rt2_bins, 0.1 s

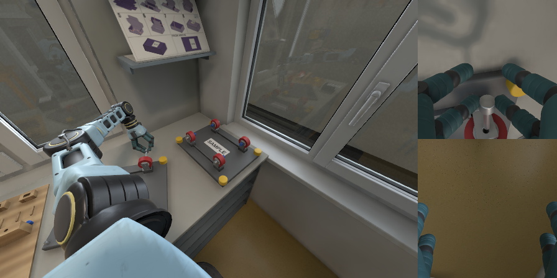R 173 -337 573, 1 0 -100, 99 16 1, 112, tips 19 -66 131, 19 66 131, -19 66 131, -19 -66 131. L 263 664 743, 9 -33 -94, 82 -51 26, 27, tips 19 22 131, 19 -22 131, -19 -15 130, -19 15 130. Base. Head 44 41. Camera 112 60 1266, 54 53 -65, 70 -72 0

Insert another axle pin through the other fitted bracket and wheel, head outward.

0 128 128 128 128 128 128 0 128 128 128 128 128 128 128 128 128 128 128 128 126 125 128 128 128 128 193 128 128 128 128 128 128 128 128 128 128 128 128 128 128 128 128 128
